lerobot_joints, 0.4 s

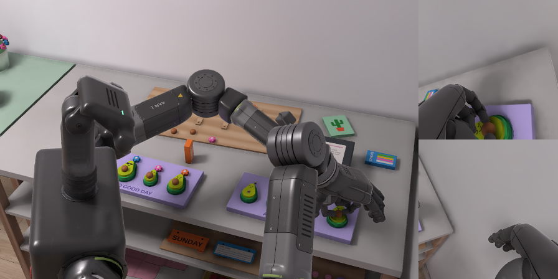R joints 122 40 -69 97 -100 103 -126, 519 -178 328, 0 0 -100, 100 0 0, 96, tips 15 -12 123, 21 106 124, 4 106 125, -13 107 122, -28 104 102. L joints 109 19 -108 79 67 -59 68, 653 57 38, 0 0 -100, -100 4 0, 6, tips 17 -32 106, 18 -61 108, 7 -45 63, -10 -43 56, -22 -41 51. Torso joints 181. Base. Camera 173 -760 1034, 14 76 -63, 98 -21 -3
{"right_j1.pos": 121.8, "right_j2.pos": 39.9, "right_j3.pos": -68.5, "right_j4.pos": 97.0, "right_j5.pos": -100.0, "right_j6.pos": 103.0, "right_j7.pos": -126.2, "right_grip.pos": 100, "right_thumb_x.pos": 14.9, "right_thumb_y.pos": -12.0, "right_thumb_z.pos": 123.1, "right_index_x.pos": 21.1, "right_index_y.pos": 105.6, "right_index_z.pos": 124.2, "right_middle_x.pos": 4.0, "right_middle_y.pos": 106.3, "right_middle_z.pos": 125.3, "right_ring_x.pos": -12.5, "right_ring_y.pos": 106.7, "right_ring_z.pos": 121.6, "right_little_x.pos": -28.2, "right_little_y.pos": 104.4, "right_little_z.pos": 102.2, "left_j1.pos": 108.9, "left_j2.pos": 19.2, "left_j3.pos": -108.0, "left_j4.pos": 78.9, "left_j5.pos": 66.8, "left_j6.pos": -59.3, "left_j7.pos": 68.2, "left_grip.pos": 7, "left_thumb_x.pos": 17.0, "left_thumb_y.pos": -31.7, "left_thumb_z.pos": 106.4, "left_index_x.pos": 18.4, "left_index_y.pos": -61.2, "left_index_z.pos": 107.7, "left_middle_x.pos": 6.7, "left_middle_y.pos": -44.6, "left_middle_z.pos": 62.9, "left_ring_x.pos": -9.8, "left_ring_y.pos": -42.8, "left_ring_z.pos": 55.7, "left_little_x.pos": -21.7, "left_little_y.pos": -41.4, "left_little_z.pos": 51.0, "t1.pos": 180.6, "forward.pos": 0.0, "left.pos": 0.0, "turn_left.pos": 0.0}

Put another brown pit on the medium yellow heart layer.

{"right_j1.pos": 121.8, "right_j2.pos": 39.9, "right_j3.pos": -68.5, "right_j4.pos": 96.9, "right_j5.pos": -100.0, "right_j6.pos": 103.0, "right_j7.pos": -126.2, "right_grip.pos": 100, "right_thumb_x.pos": 14.9, "right_thumb_y.pos": -12.0, "right_thumb_z.pos": 123.1, "right_index_x.pos": 21.1, "right_index_y.pos": 105.6, "right_index_z.pos": 124.3, "right_middle_x.pos": 3.9, "right_middle_y.pos": 106.3, "right_middle_z.pos": 125.3, "right_ring_x.pos": -12.6, "right_ring_y.pos": 106.7, "right_ring_z.pos": 121.6, "right_little_x.pos": -28.2, "right_little_y.pos": 104.3, "right_little_z.pos": 102.2, "left_j1.pos": 108.9, "left_j2.pos": 19.2, "left_j3.pos": -108.0, "left_j4.pos": 78.9, "left_j5.pos": 66.9, "left_j6.pos": -59.3, "left_j7.pos": 68.2, "left_grip.pos": 10, "left_thumb_x.pos": 16.7, "left_thumb_y.pos": -28.7, "left_thumb_z.pos": 107.2, "left_index_x.pos": 18.0, "left_index_y.pos": -64.1, "left_index_z.pos": 108.0, "left_middle_x.pos": 6.7, "left_middle_y.pos": -44.6, "left_middle_z.pos": 62.8, "left_ring_x.pos": -9.9, "left_ring_y.pos": -43.0, "left_ring_z.pos": 55.4, "left_little_x.pos": -20.9, "left_little_y.pos": -40.5, "left_little_z.pos": 51.7, "t1.pos": 180.6, "forward.pos": 0.0, "left.pos": 0.0, "turn_left.pos": 0.0}
